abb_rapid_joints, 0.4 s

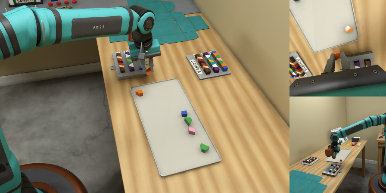R joints -6 3 105 -5 65 -55, 698 52 76, 11 -7 -99, -88 45 -13, 18. Camera 215 -580 758, 41 55 -73, 80 -60 0
MoveAbsJ [-6.3,3.2,105.3,-5.1,65.4,-54.5], vmax, fine, tool0;
g_MoveTo 18.0;

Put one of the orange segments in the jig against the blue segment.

MoveAbsJ [-14.2,6.3,103.7,-6.8,62.2,-49.8], vmax, fine, tool0;
g_MoveTo 13.1;
